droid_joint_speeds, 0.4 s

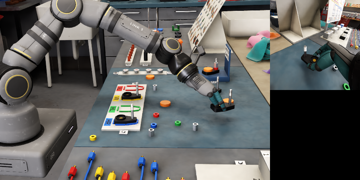R joints -52 43 -43 89 -27 27 127, 637 108 53, 55 22 -80, 37 -93 0, 19, tips 12 17 105, 12 60 105, 5 37 53. Torso joints 488. Base. Camera 557 -837 469, -16 92 -37, 99 16 -4

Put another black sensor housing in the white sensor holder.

[-1.25, -0.37, -0.61, 0.90, -0.29, 0.32, 0.84, 0.96, 0.000, 0.000, 0.000, 0.000, 0.000, 0.000, 0.000, 0.000, 0.000, 0.001, 0.000, 0.000, 0.000]
